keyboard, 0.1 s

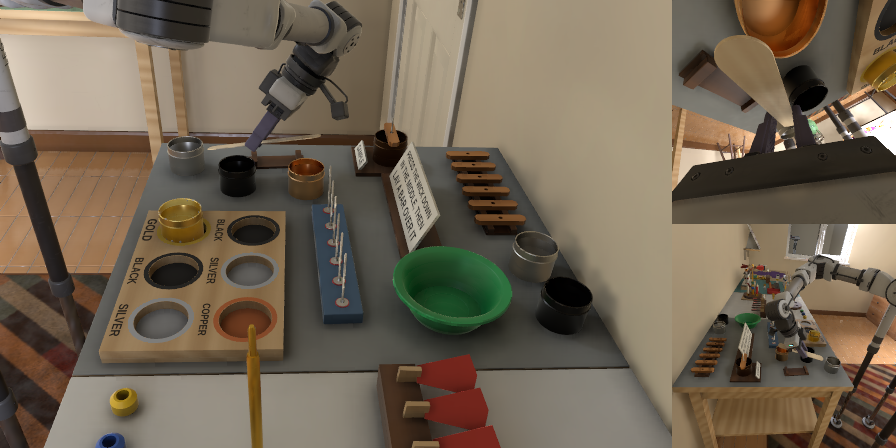R -113 461 895, -56 82 -11, -16 -24 -96, 23. Base. Camera 529, 3 57 82, 100 -5 0

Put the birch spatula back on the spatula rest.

> a2 r4 s8 k2 e2 l2 x23
